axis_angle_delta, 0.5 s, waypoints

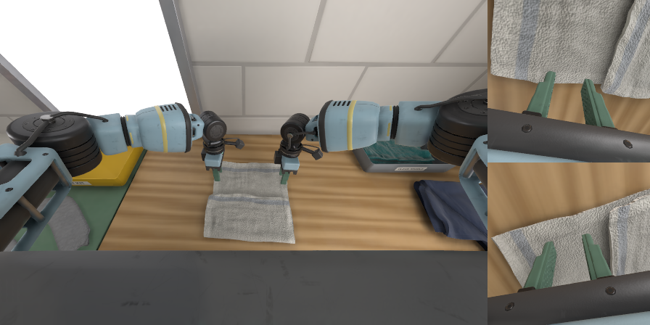R 488 -148 856, -15 1 -99, -99 6 15, 35. L 504 98 853, -15 2 -99, -99 5 15, 35. Base. Head 0 52. Camera 155 0 1370, 62 0 -79, 0 -100 0

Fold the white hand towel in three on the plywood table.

right position: 7.3 -0.6 2.3; rotation: 0.00 -1.00 -0.03 2.8; gripper: 3.9
left position: 7.1 -0.3 2.3; rotation: 0.00 -1.00 0.00 2.7; gripper: 3.9
base: 0.0 0.0 0.0
head: 0.1 -0.1
